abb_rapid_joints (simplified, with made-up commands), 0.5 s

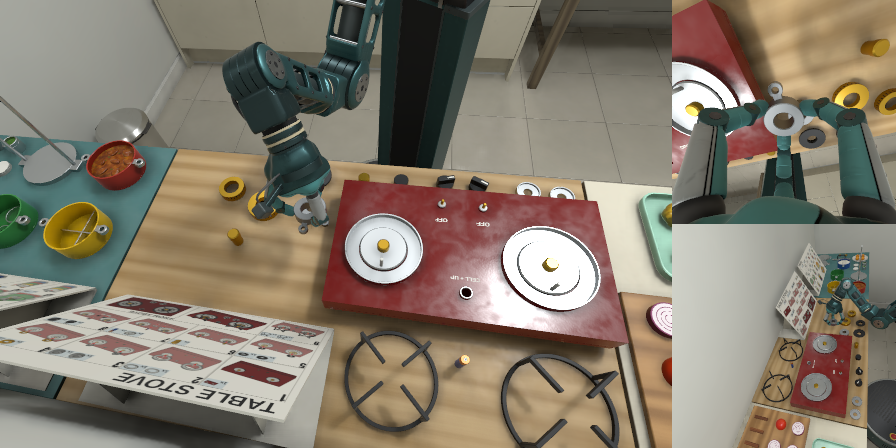R joints -11 26 109 37 -109 138, 487 142 124, 2 1 -100, -28 -96 -1, 41, tips 0 -29 152, 25 15 152, -24 14 152. Torso joints 709. Base. Camera 680 435 654, -33 -38 -87, -65 75 -8
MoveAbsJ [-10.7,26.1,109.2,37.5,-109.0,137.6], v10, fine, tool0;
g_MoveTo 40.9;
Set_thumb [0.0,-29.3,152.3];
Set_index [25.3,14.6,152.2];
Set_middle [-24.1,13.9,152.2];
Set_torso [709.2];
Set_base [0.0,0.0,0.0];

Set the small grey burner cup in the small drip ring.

MoveAbsJ [-29.5,27.2,106.7,27.8,-101.9,148.2], v300, fine, tool0;
g_MoveTo 26.1;
Set_thumb [0.0,-16.6,147.8];
Set_index [9.9,6.0,145.7];
Set_middle [-7.5,3.7,144.8];
